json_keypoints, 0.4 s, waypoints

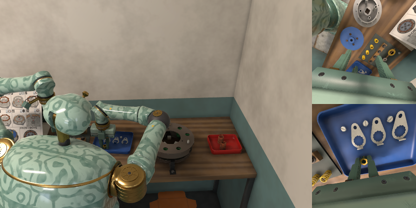R 485 28 18, -1 0 -100, 20 -98 0, 18. L 359 200 205, 0 0 -100, 77 64 0, 66. Base. Camera -513 -494 991, 81 22 -55, 27 -96 2
{"right": {"points": [485.5, 27.2, 137.8, 481.0, 46.3, 17.9, 488.8, 8.9, 17.7]}, "left": {"points": [358.2, 200.8, 325.2, 391.8, 228.2, 205.3, 325.4, 172.7, 205.2]}, "base": [0.0, 0.0, 0.000]}

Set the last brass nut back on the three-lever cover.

{"right": {"points": [485.7, 27.4, 164.0, 483.2, 37.7, 44.1, 487.3, 18.0, 44.0]}, "left": {"points": [358.1, 200.8, 325.3, 391.7, 228.3, 205.3, 325.4, 172.8, 205.2]}}
